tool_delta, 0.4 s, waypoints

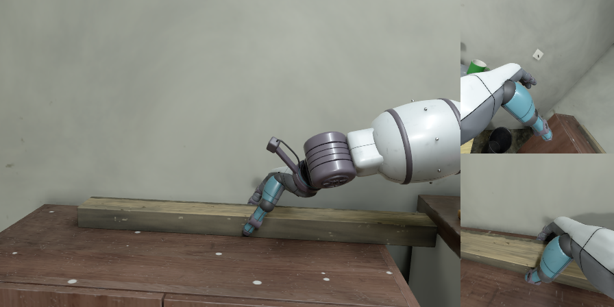R 57 343 984, -55 82 13, 12 -8 99, 80, tips 24 7 153, 31 107 155, 6 107 155. L -332 111 126, 4 30 95, 98 16 -9, 119, tips 21 13 152, 30 -130 154, 6 -130 154. Camera 374, 0 20 98, 100 -2 0

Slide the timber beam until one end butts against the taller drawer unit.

R506509491485485487504t499498500i500504500m500504500 L501501500
